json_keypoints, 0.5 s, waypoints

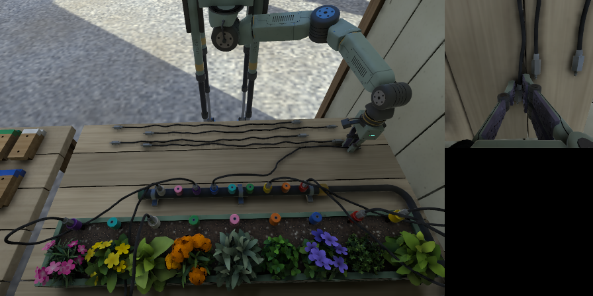R 662 445 18, 0 0 -100, -100 6 0, 12. Base. Camera 1123 -18 716, -56 -1 -83, 1 100 -2
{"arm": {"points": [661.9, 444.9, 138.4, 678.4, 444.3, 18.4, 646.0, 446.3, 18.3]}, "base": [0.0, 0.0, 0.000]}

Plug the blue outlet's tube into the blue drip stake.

{"arm": {"points": [669.0, 450.2, 290.6, 703.0, 403.2, 185.1, 683.6, 399.2, 182.5]}, "base": [0.0, 0.2, 0.000]}
